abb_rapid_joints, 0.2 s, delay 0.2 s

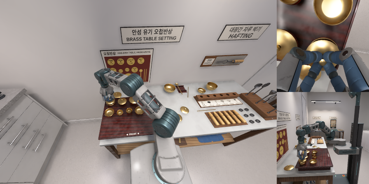R joints 3 -50 50 59 0 71 -8, 570 363 138, 0 0 -100, 56 83 0, 10, tips 0 -14 156, 14 0 157, 0 14 156, -15 0 156. Torso joints 590. Base. Camera 20 156 783, 69 -6 -72, -9 -100 0
MoveAbsJ [3.1,-50.2,50.4,59.0,-0.4,70.6,-8.2], vmax, fine, tool0;
g_MoveTo 9.8;
Set_thumb [0.0,-14.3,156.5];
Set_index [13.7,0.0,156.8];
Set_middle [0.0,14.5,156.3];
Set_ring [-15.0,0.0,156.4];
Set_torso [589.9];
Set_base [0.0,0.0,0.0];

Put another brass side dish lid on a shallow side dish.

MoveAbsJ [3.6,-50.8,51.7,60.1,-0.4,68.2,-8.0], vmax, fine, tool0;
g_MoveTo 0.0;
Set_thumb [0.0,-0.8,149.2];
Set_index [-7.9,0.0,144.3];
Set_middle [0.0,-5.3,145.0];
Set_ring [5.5,0.0,144.9];
Set_base [0.1,0.0,0.0];
